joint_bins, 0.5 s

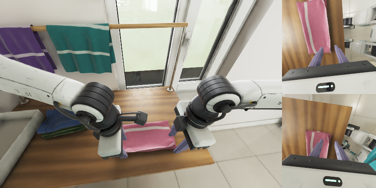R joints 97 47 -97 133 -90 79 -11, 332 -129 63, 5 11 -99, -99 -12 -7, 50. L joints 111 29 -109 131 -87 68 17, 315 65 63, 8 -9 -99, -99 -13 -6, 50. Torso joints 273. Base. Head 0 42. Camera 154 0 468, 74 0 -67, 0 -100 0

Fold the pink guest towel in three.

129 125 130 120 134 130 122 100 127 131 130 122 132 128 119 99 128 128 128 128 128 128
